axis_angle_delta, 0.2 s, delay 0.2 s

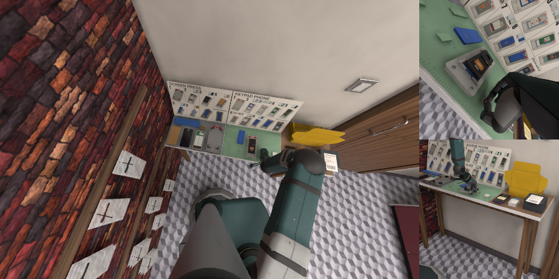R 337 444 6, 21 -6 -98, 27 96 1, 0, tips 18 36 105, 19 55 107, 6 43 73. Base. Head 85 69. Camera -55 229 988, 3 36 -93, 100 -8 0

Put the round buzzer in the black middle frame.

position: -0.2 0.0 -0.2; rotation: 0.43 0.70 0.57 0.1; thumb: 0.0 0.2 0.1; index: 0.0 0.2 0.1; middle: 0.0 0.0 0.0
base: 0.0 0.0 0.0
head: -0.1 0.0
